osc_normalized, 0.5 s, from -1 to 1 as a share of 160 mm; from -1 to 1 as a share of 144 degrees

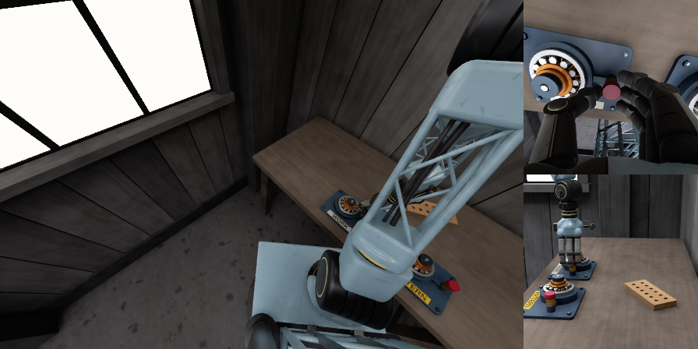R 356 -253 937, 0 0 -100, -62 -78 0, 29, tips 0 -25 176, 30 20 177, 0 26 179, -30 22 177. Base. Camera 13 210 1690, 58 5 -81, 9 -100 0

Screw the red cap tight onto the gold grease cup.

[0.000, -0.009, -0.007, 0.000, -0.001, -0.396, 0.82, 0.000, -0.015, 0.005, 0.000, 0.008, 0.000, 0.000, 0.006, 0.001, 0.000, 0.010, 0.001, 0.000, 0.000, 0.000]
